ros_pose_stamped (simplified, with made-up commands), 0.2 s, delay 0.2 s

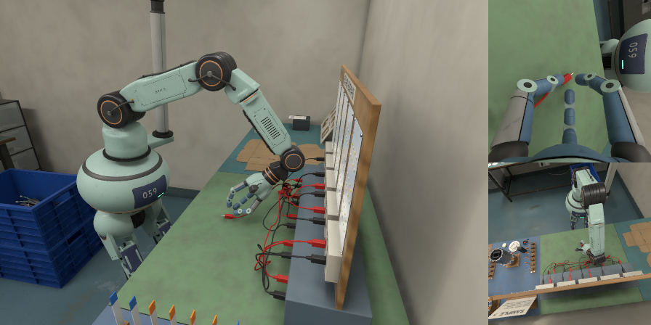R 386 84 47, -57 -46 -68, -81 46 37, 22, tips 0 -19 146, 16 9 146, -17 10 146. Base. Camera 860 -543 556, -52 75 -40, 82 57 -1
pose: {position: {x: 0.3860, y: 0.0838, z: 0.0474}, orientation: {x: 0.519, y: -0.756, z: 0.029, w: 0.397}}
gripper: {position: 0.0219}
thumb: {thumb_x: 0.0000, thumb_y: -0.0186, thumb_z: 0.1464}
index: {index_x: 0.0163, index_y: 0.0094, index_z: 0.1464}
middle: {middle_x: -0.0168, middle_y: 0.0097, middle_z: 0.1464}
base: {forward: 0.0000, left: 0.0000, turn_left: 0.000}

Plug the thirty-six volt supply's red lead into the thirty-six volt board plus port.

pose: {position: {x: 0.3743, y: 0.0795, z: 0.0423}, orientation: {x: 0.553, y: -0.750, z: 0.036, w: 0.361}}
gripper: {position: 0.0222}
index: {index_x: 0.0163, index_y: 0.0089, index_z: 0.1465}
middle: {middle_x: -0.0167, middle_y: 0.0097, middle_z: 0.1465}
base: {forward: -0.0001, left: -0.0001, turn_left: 0.000}
